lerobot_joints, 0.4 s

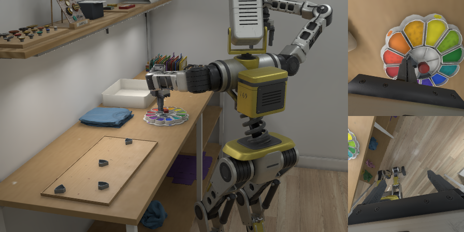R joints -7 127 31 106 -48 97 -149, 341 -317 1154, 0 0 -100, 0 -100 0, 110. L joints 77 12 -81 46 76 -85 -44, 590 131 824, 1 1 -100, -97 -22 -1, 1. Torso joints 374. Base. Camera -1305 1032 1588, 83 -43 -36, -47 -88 -2
{"right_j1.pos": -6.9, "right_j2.pos": 127.5, "right_j3.pos": 30.8, "right_j4.pos": 105.7, "right_j5.pos": -48.1, "right_j6.pos": 97.1, "right_j7.pos": -148.8, "right_grip.pos": 100, "left_j1.pos": 76.7, "left_j2.pos": 12.5, "left_j3.pos": -81.4, "left_j4.pos": 45.5, "left_j5.pos": 76.2, "left_j6.pos": -84.9, "left_j7.pos": -44.4, "left_grip.pos": 1, "t1.pos": 374.0, "forward.pos": 0.0, "left.pos": 0.0, "turn_left.pos": 0.0}

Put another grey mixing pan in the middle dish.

{"right_j1.pos": -7.0, "right_j2.pos": 127.5, "right_j3.pos": 30.8, "right_j4.pos": 105.7, "right_j5.pos": -48.1, "right_j6.pos": 97.1, "right_j7.pos": -148.8, "right_grip.pos": 100, "left_j1.pos": 76.2, "left_j2.pos": 12.2, "left_j3.pos": -81.4, "left_j4.pos": 45.0, "left_j5.pos": 76.0, "left_j6.pos": -84.3, "left_j7.pos": -44.7, "left_grip.pos": 0, "t1.pos": 374.0, "forward.pos": 0.1, "left.pos": 0.0, "turn_left.pos": 0.0}
